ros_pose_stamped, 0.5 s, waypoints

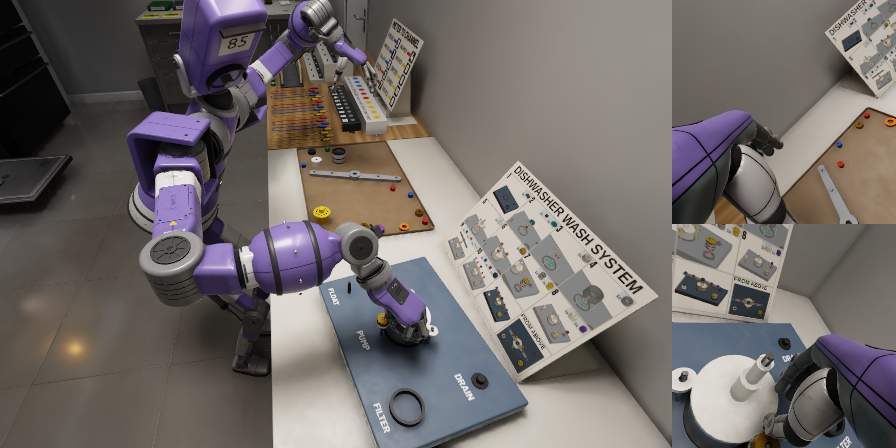R 559 -430 107, 0 0 -100, 89 -46 0, 26, tips 21 30 123, 24 71 125, 7 71 125, -10 40 66. L 419 239 333, 0 0 -100, -100 0 0, 96, tips 15 12 123, 21 -106 124, 4 -106 125, -13 -107 122. Base. Camera 469 -828 730, -7 74 -66, 100 9 -1
right_pose: {position: {x: 0.5586, y: -0.4298, z: 0.1065}, orientation: {x: -0.854, y: -0.521, z: -0.002, w: 0.001}}
right_gripper: {position: 0.0260}
right_thumb: {thumb_x: 0.0213, thumb_y: 0.0302, thumb_z: 0.1235}
right_index: {index_x: 0.0238, index_y: 0.0709, index_z: 0.1254}
right_middle: {middle_x: 0.0065, middle_y: 0.0715, middle_z: 0.1254}
right_ring: {ring_x: -0.0099, ring_y: 0.0404, ring_z: 0.0657}
left_pose: {position: {x: 0.4193, y: 0.2390, z: 0.3329}, orientation: {x: 0.707, y: -0.707, z: 0.000, w: 0.001}}
left_gripper: {position: 0.0960}
left_thumb: {thumb_x: 0.0151, thumb_y: 0.0120, thumb_z: 0.1231}
left_index: {index_x: 0.0211, index_y: -0.1057, index_z: 0.1242}
left_middle: {middle_x: 0.0040, middle_y: -0.1062, middle_z: 0.1253}
left_ring: {ring_x: -0.0125, ring_y: -0.1069, ring_z: 0.1216}
base: {forward: 0.0000, left: 0.0000, turn_left: 0.000}

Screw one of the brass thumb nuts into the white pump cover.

right_pose: {position: {x: 0.5423, y: -0.4340, z: 0.1044}, orientation: {x: -0.853, y: -0.522, z: 0.001, w: 0.001}}
right_gripper: {position: 0.0362}
right_thumb: {thumb_x: 0.0101, thumb_y: 0.0196, thumb_z: 0.1240}
right_index: {index_x: 0.0238, index_y: 0.0707, index_z: 0.1251}
right_middle: {middle_x: 0.0065, middle_y: 0.0711, middle_z: 0.1257}
right_ring: {ring_x: -0.0099, ring_y: 0.0408, ring_z: 0.0654}
left_pose: {position: {x: 0.4185, y: 0.2381, z: 0.3335}, orientation: {x: 0.707, y: -0.707, z: 0.000, w: 0.001}}
base: {forward: -0.0004, left: 0.0002, turn_left: 0.000}
